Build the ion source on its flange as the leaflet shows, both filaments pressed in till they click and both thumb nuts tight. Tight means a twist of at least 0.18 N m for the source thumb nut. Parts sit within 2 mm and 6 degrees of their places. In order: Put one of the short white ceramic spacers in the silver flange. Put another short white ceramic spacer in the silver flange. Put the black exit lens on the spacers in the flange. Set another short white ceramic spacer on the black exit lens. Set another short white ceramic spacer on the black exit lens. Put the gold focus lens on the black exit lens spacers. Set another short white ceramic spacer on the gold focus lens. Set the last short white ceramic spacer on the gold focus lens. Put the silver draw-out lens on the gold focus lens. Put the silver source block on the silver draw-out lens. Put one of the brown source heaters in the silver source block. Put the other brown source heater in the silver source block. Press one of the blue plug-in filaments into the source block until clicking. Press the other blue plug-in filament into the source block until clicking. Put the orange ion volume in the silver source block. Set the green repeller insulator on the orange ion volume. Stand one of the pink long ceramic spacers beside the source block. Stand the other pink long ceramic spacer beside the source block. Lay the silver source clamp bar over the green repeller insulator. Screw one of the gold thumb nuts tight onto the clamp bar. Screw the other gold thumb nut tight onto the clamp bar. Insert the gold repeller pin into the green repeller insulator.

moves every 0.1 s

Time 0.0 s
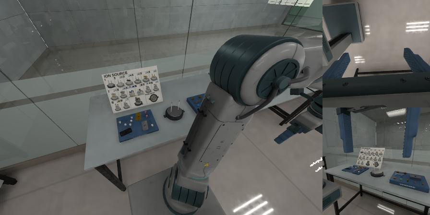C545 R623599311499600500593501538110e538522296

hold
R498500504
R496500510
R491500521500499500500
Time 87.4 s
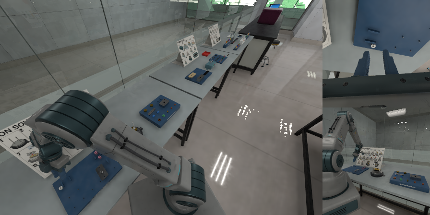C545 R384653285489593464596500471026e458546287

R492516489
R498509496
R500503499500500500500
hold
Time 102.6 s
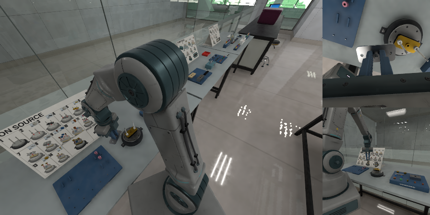C545 R442634332506600499523499597013e499524294

R514496526501520503500
R514498526501519503500
R514499527501519503500
R516500529501517502500
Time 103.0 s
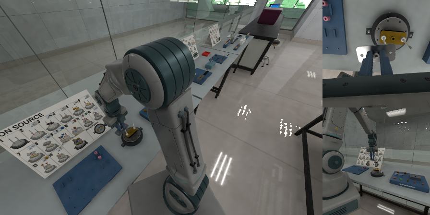C545 R447633341502600499547500588013e501524296

R517501530501515502500
R513505523501509501500
R507509513
R502508505
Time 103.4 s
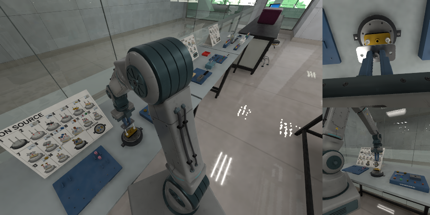C545 R453635352500600500562500579013e500525299

R501504502
hold
hold
hold
R500500500500500501500
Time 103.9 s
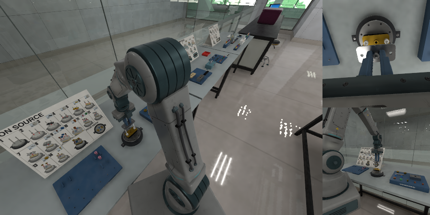C545 R453637353500600500561500579013e500525300

R500502500
R501504499500500501500
R500505499
R500505500499500499500
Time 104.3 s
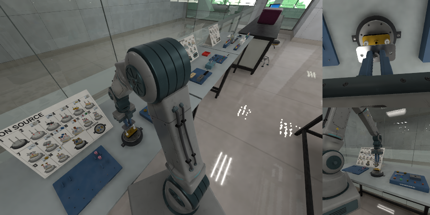C545 R454638353499600500561501579013e500525300

R500505501496500495500
R499504501493500492500
R499504501492500491500
R500504500494500492500
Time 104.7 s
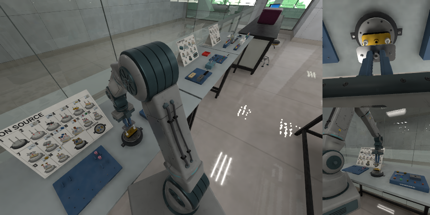C545 R453640353509599492561501579013e495529305

R500505500496500495500
R500505500
R500504500499500499500
hold
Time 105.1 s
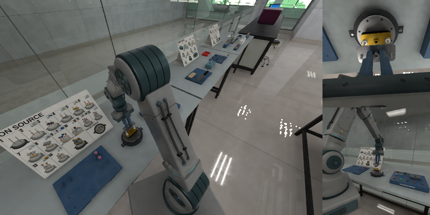C545 R453642353513598488562501579013e491531308

hold
hold
R500506501502500503500
R500513501504500505500
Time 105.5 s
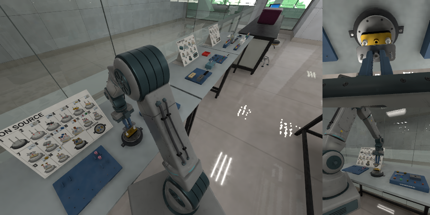C545 R453643353512599489561501579013e491531308

R500521501507500508500
R500525501508500510500
R500521501507500509500
R500513501504500505500
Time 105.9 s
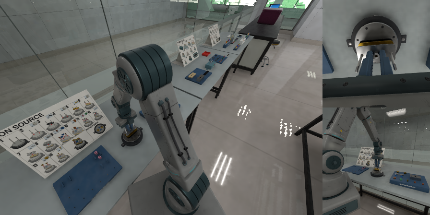C545 R453652353500600498562501579013e493530308

R500505501
hold
hold
R500501501500500500515
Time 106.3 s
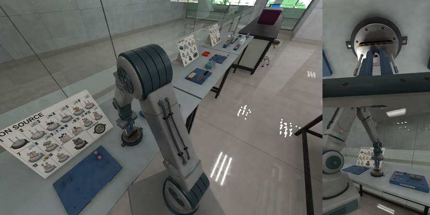C545 R453654353499600500561501579013e493530308

R500501501500500500506
hold
R501500500500500500500
R501496499
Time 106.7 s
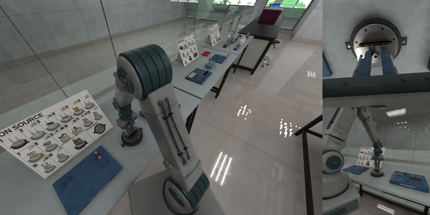C545 R453654353499600500562501579019e493530308

R500489499
R500476500
R500462501
R507455505
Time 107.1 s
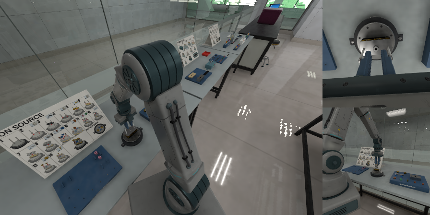C545 R453642354498600500561501579019e497527304

R517456514499500499500
R527466525499500498500
R534481532498500497500
R538490534497500497540
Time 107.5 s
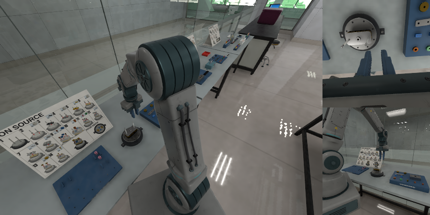C545 R465630364501600498561501579019e504525301

R539493535497500496540e500505514
R539492535498500496540
R538492534498500496540
R539492535498500496540
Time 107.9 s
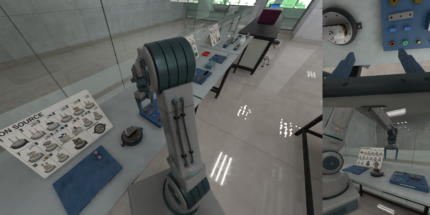C545 R481626379506600494561501579099e505527308

R539493535498500496522
R539493535498500496500
R539492534498500496500
R539492534498501497500
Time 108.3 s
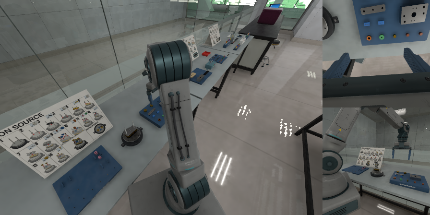C545 R497623394511599491561500579110e506531318

R537493533498501497500
R530495527
R521496519
R512497510
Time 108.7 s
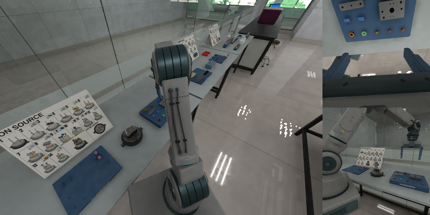C545 R509621404513599489562500579110e508536327

hold
R501500501
hold
hold
R499504504500500500484
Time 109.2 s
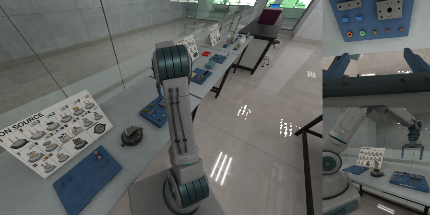C545 R509621405513599490562500579110e508536327

R498511509500499501500
R497521517502499503500
R497529523504499504500
R496536529505498505500
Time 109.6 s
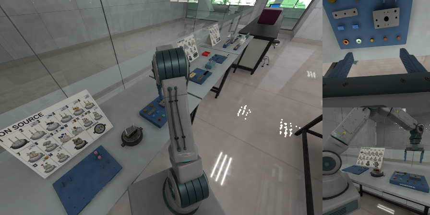C545 R508628411510599492561500579094e508540333

R495541531505498506500
R496542526505498507500
R497539518504498506500
R499528509503499504500
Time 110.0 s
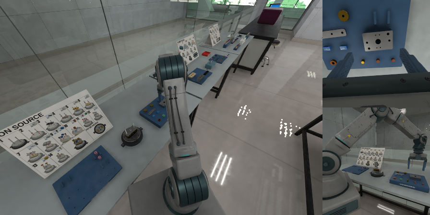C545 R507644421502600498559500581094e510549343

R499519504502499502500
R500509500
hold
hold
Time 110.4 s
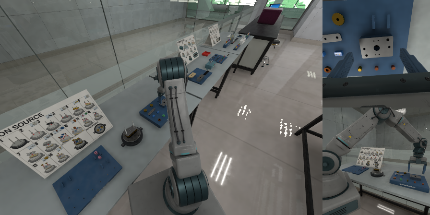C545 R506651423500600500558500582094e510551345

hold
R500505501500500500496
R500512501
R500520501
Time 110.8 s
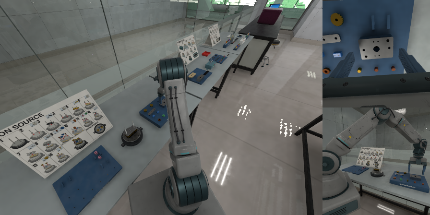C545 R506653423500600500558500582090e510552346

R500523500
R500521500e495509507
R500514500
R500507500
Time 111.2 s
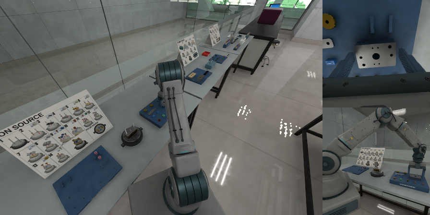C545 R506661423500600500558500581090e509555349

hold
hold
R499499500500501500478
hold
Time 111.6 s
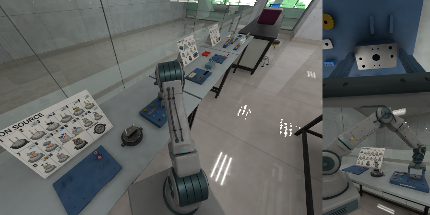C545 R506662423500600500558500581085e509556349

R500500500500500500500
hold
hold
hold
R500493500
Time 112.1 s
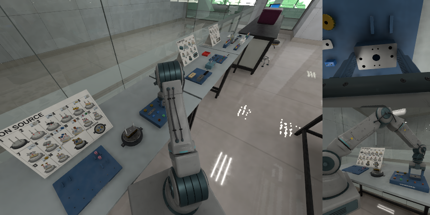C545 R506662423500600500558500581078e509556349

R499484499
R496469494
R490457486
R480461474
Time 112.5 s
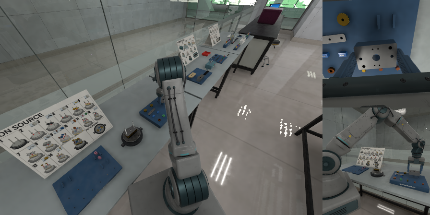C545 R503649419500600500558500581078e508550344

R471472463500501500500
R466480456
R465481455
R466481455500501500500
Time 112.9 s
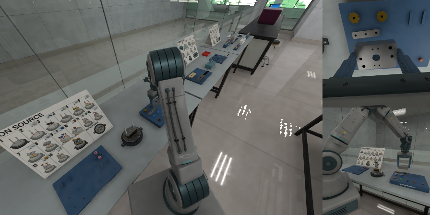C545 R490641401500600500559500581078e504538329

R465482455
R465482454
R465482454499501501500
R465484455
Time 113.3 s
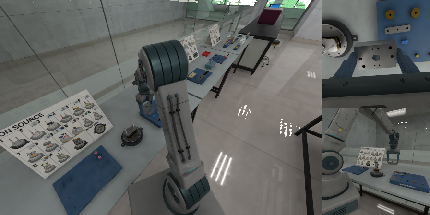C545 R475635382499600500561501580078e503530314

R465487455
R464491454500501500500
R464494454
R466496457
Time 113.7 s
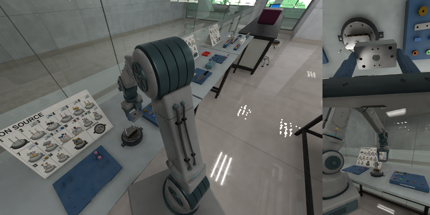C545 R462632365500600500561500579078e502525303

R471498462
R480503474
R490506486
R497505496
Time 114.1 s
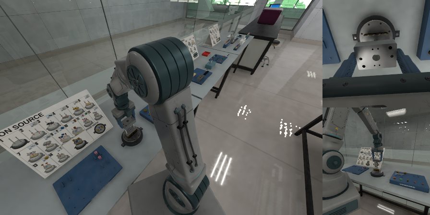C545 R453634353500600500561500579078e501525299

R500502499
hold
R500498500
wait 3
R501499500500501500500
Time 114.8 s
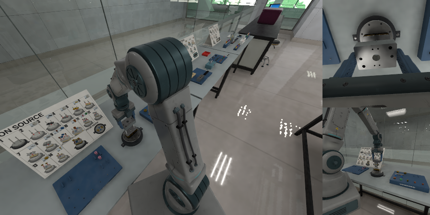C545 R453635353500600500561500579078e501525299

R501501500
R500503500
R500503500
R500503500499500498500
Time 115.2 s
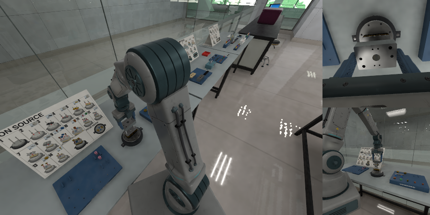C545 R453637353500600500562500578078e500525300

R500503500498500497500
R499503501497500497500
R499503501498500498500
R499503500
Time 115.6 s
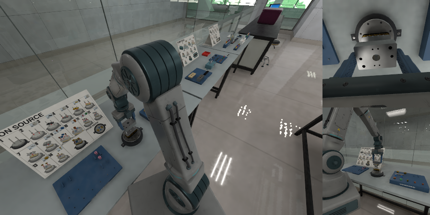C545 R453639353504600496562500578078e497527302

R499502500
R500501500502500502500
R501501500503500504500
R501500500503500504500
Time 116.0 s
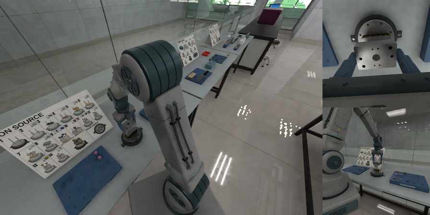C545 R453641353502600498562500578078e497527302

hold
R500498499
hold
hold
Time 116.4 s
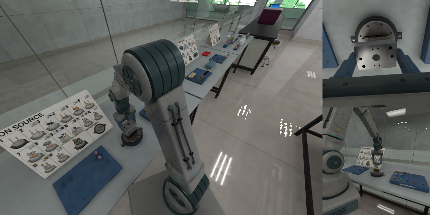C545 R453641353500600500562500578078e498526301

R500504500
R500512501
R500517501
R500517501
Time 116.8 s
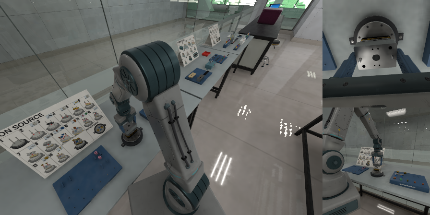C545 R453646353500600499562500578078e496528304

R500514501
R500510501
R500505501
hold
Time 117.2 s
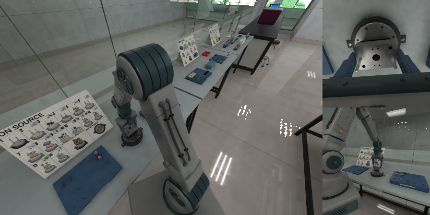C545 R453651353500600499562500578078e493530307

hold
R500500501500500500514
R500500501500500500505
hold
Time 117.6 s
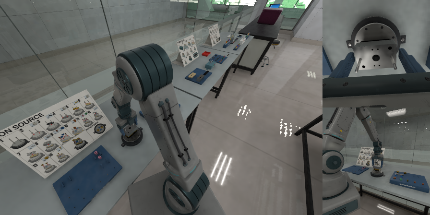C545 R453651353500600500562500578083e493530307

hold
R500498499
R500492500
R500482500
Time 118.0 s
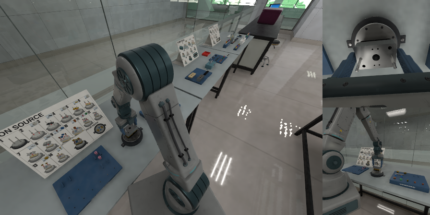C545 R453650353500600500562500578083e494529306

R501468500
R505460503
R517463513
R530473524
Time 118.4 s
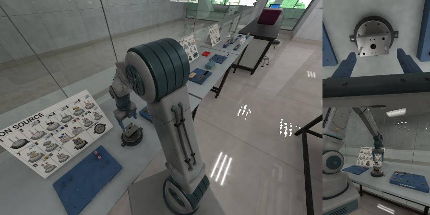C545 R456636356500600500562500578083e501525301

R539487531500500500500
R543498535500500500460
R544506536500500500460
R544509537500500499460e501506519
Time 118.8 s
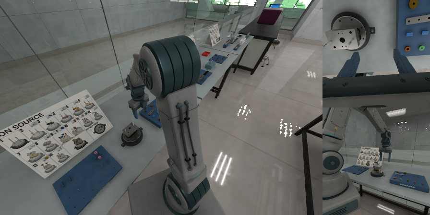C545 R473633370499600499562501579053e505525305

R544510537500500499475
R543510536
R543510537501500500500
R543510536
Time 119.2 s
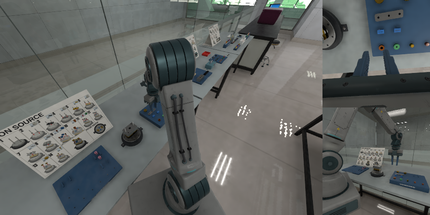C545 R491638385500600499562501579028e507529315

R543511536
R543511536
R543511536
R541512534
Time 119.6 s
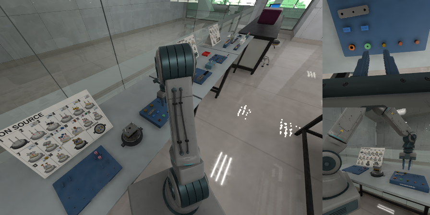C545 R509642401500600500562501579028e511535327

R535518530
R526522523
R514521512
R504516504
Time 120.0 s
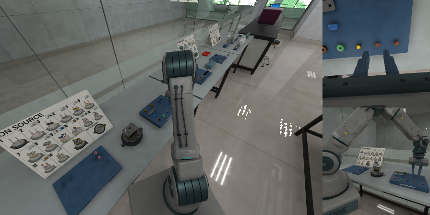C545 R520650411500600500562501579028e515543338

R500508500
hold
hold
R500505500500500500496
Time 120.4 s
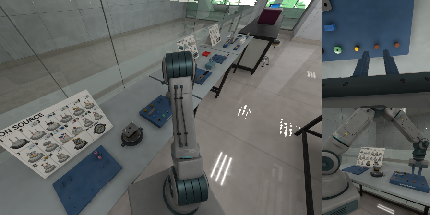C545 R520653411500600500562500579028e515543339

R500512500
R500520500
R500524500
R500521500
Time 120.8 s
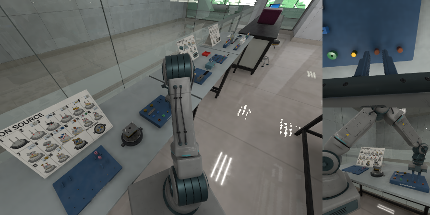C545 R520661411500600500562500579024e515547342

R501514500
R501506500
R500502500
hold
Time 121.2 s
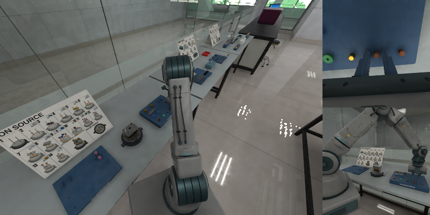C545 R520664411500600500562500579024e515548344

R500500500500500500482
hold
hold
hold
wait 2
